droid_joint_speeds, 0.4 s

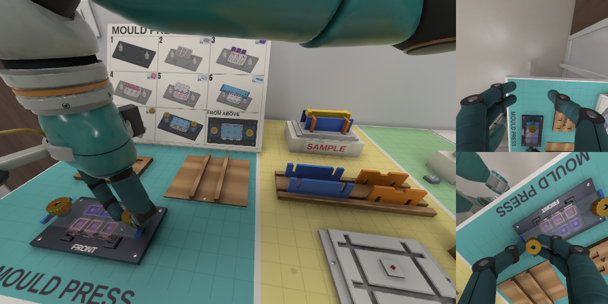R joints 79 16 -70 93 72 -93 49, 357 78 48, 0 0 -100, 75 67 0, 17, tips 0 -17 145, 12 17 146, -12 17 146. L joints 62 77 -49 99 -92 93 15, 451 367 139, 0 0 -100, 94 -35 0, 50, tips 0 34 146, 12 -33 146, -12 -32 146. Torso joints 486. Base. Head -12 34. Camera 195 -17 241, 81 -17 -57, -20 -98 0

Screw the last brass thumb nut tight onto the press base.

[-0.18, -0.08, 0.19, -0.02, -0.19, -0.18, 2.16, 0.99, 0.000, 0.000, 0.000, 0.000, 0.000, 0.000, 0.000, 0.000, 0.000, 0.00, -0.01, -0.01, -0.01, 0.00, 0.00, 0.00, 0.60, 0.000, 0.000, 0.000, 0.000, 0.000, 0.000, 0.000, 0.000, 0.000, 0.002, 0.000, 0.000, 0.000, 0.00, 0.00]
